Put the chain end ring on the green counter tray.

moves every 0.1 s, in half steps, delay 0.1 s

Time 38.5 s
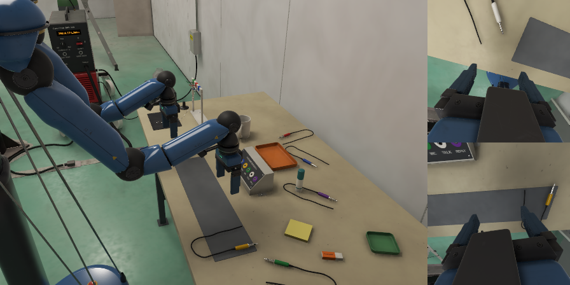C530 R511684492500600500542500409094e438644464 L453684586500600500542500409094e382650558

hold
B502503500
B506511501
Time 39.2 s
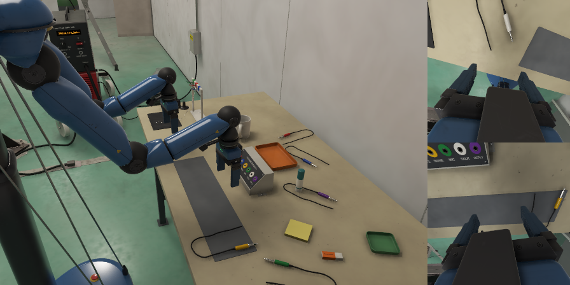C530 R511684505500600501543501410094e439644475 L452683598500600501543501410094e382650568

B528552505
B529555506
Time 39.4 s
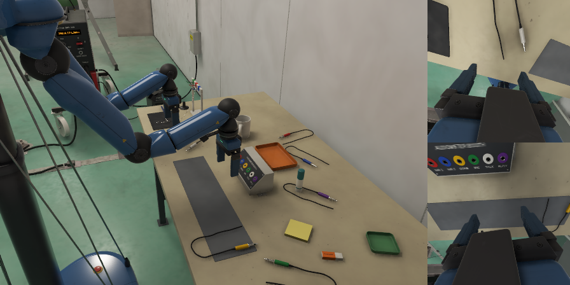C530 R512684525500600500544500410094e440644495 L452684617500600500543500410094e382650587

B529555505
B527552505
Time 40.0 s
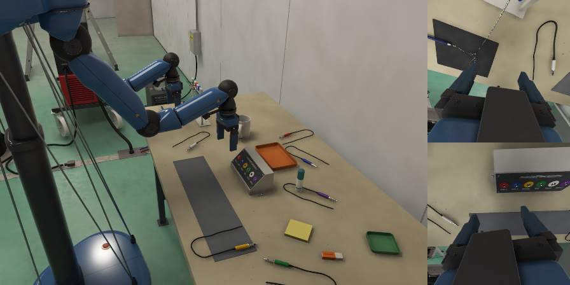C530 R513684564500600499546500411094e442644532 L451684655500600499546499411094e382650623

B506512501
hold
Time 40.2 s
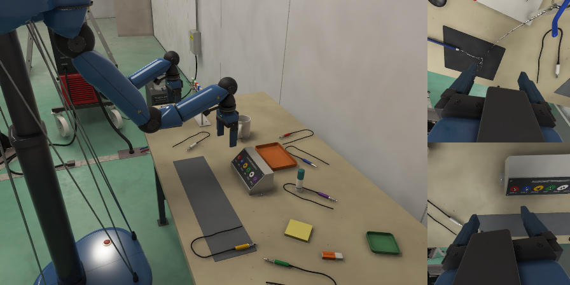C530 R513684568500600499546499411094e441644536 L451684659500600499546499411094e381650627

L498494490
hold
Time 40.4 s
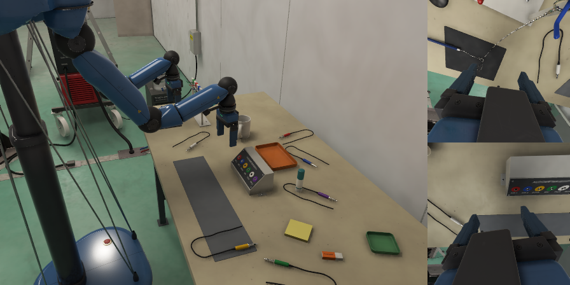C530 R513684566500600500546500411094e442644535 L451684657500600500546500411094e381650627

hold
hold
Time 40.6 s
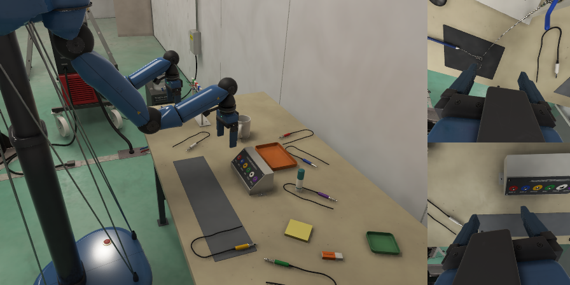C530 R513684566500600500546500411094e442644535 L451683656500600500546500411094e381650627

hold
hold
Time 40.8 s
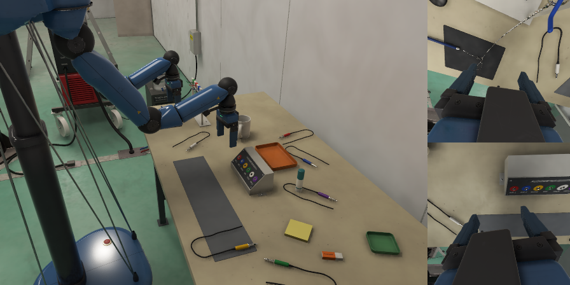C530 R513684567500600500546500411094e442644535 L451684658500600500546500411094e381650627

hold
hold
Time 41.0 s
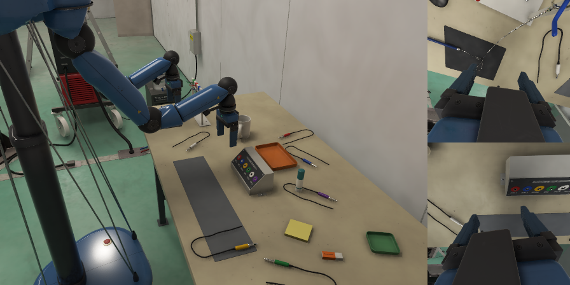C530 R513684567500600500546500411094e442644536 L451684658500600500546500411094e381650627

R495496505 L495500509500506500500
R490492516502502498500 L488504524500512500500
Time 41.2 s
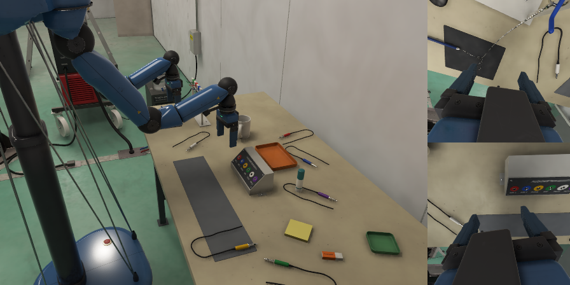C530 R512683567500600500546500411094e441644536 L450684658500600500544500410094e381650627

R480486529503502493500 L481506544500522500500
R472480539503502491500 L475508559500530500500
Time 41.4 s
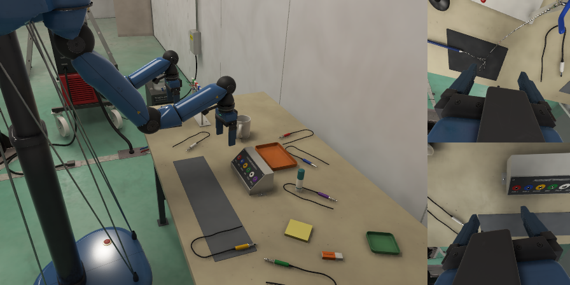C530 R511682570502600501545500411094e439645536 L449685662500600500537500407094e380650628

R464474550503504491500 L472508563500534500500
R459470557504504489500 L470506564500534500500
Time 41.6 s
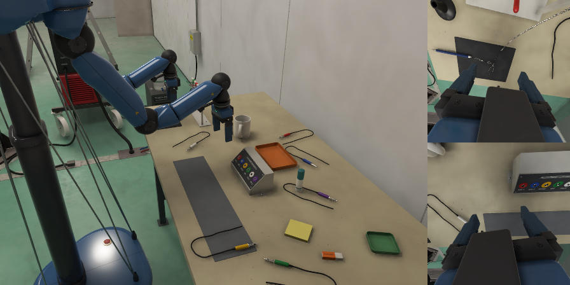C530 R507679575506600502544499410094e437646538 L445686670500600500524500403094e379650631

R457470562506504489500 L471506561500532500500
R455468562506506489500 L475506557502532500500
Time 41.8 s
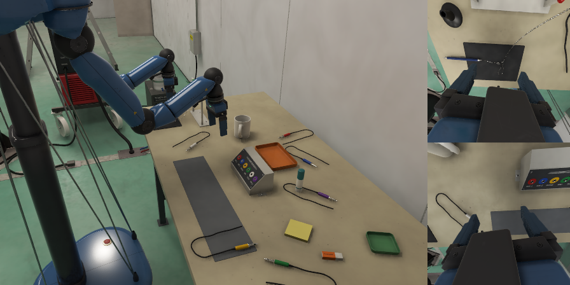C530 R502676582511599504542499409094e433647539 L442686676500600499512499401094e379650633

R455468562504506489500 L482504541502532500500
R458470564504504489500 L488504526500532500500
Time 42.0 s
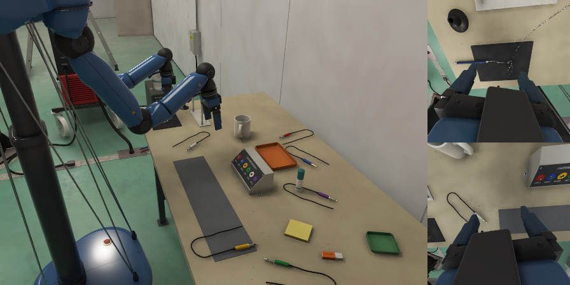C530 R498673587514599505540499408094e432648540 L440687681500600500502500400094e378650634

R458470564506504489500 L489502522500534500500
R460470565506504489500 L489502520502534500500
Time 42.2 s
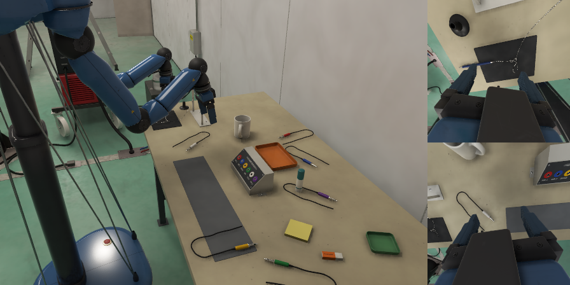C530 R493670595518598507539499408094e429648543 L439687683500600499490499401094e378649636

R462472567506504487500 L491502520502534500500
R462474569506504487500 L491502520500534500500
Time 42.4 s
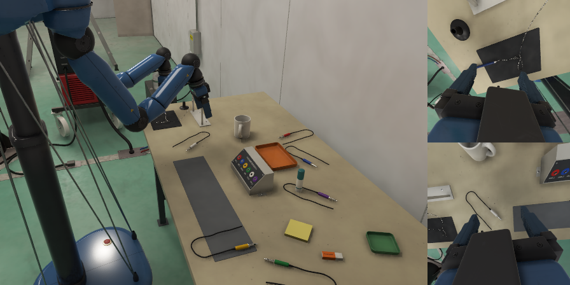C530 R488666604525596509537499407094e425648547 L438688686500600500473500404094e378649637

R465474571505504491500 L489502522500532500500
R467476572503502493500 L489502522500534500500
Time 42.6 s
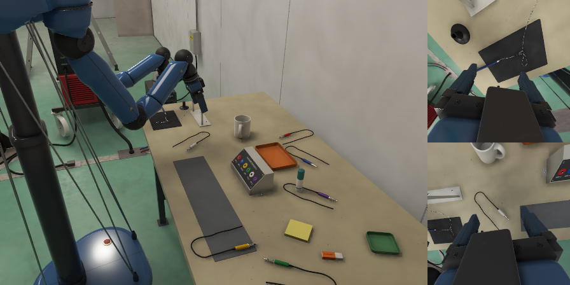C530 R485664610528595510536500407094e424647549 L437688688500600500464500407094e378649637

R467480574503502493500 L491502522500534500500
R470482576 L491502522500534500500
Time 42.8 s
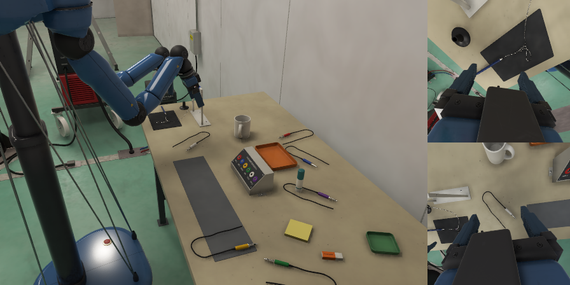C530 R480661620531594511534500406094e423645556 L436688691500600500449500414094e378649639

R472482575502502498500 L491502520502534500500
R474484577502500498500 L491502520502532500500
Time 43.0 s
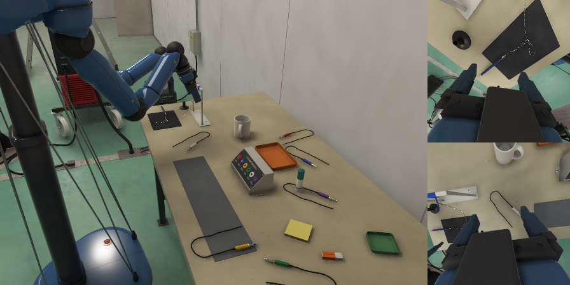C530 R477659628532594511534500406094e423642561 L435689693500600500438500422094e378648640

R476486579501500496500 L489502520500532502500
R476488579503502495500 L489502522500534502500
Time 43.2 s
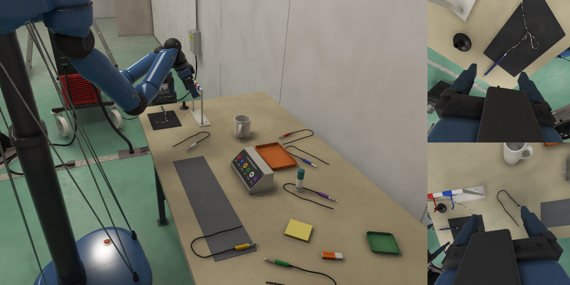C530 R474657637533594511534499406094e422638567 L434689696500600500429500430094e378648641

R476488579 L491502522500534500500
R478488578502500498500 L491502522500534500500
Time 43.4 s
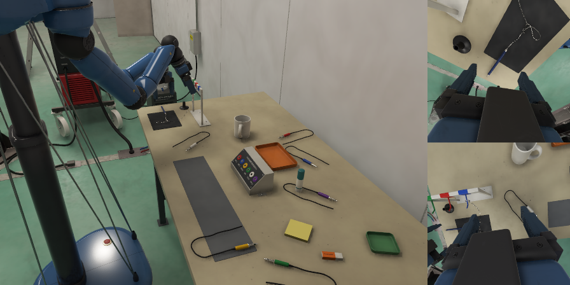C530 R472656646535593512533500405094e421634572 L433689698500600500420500440094e378647642

R481488572502500498500 L489502520500534500500
R483490559504500497500 L489502520500532500500
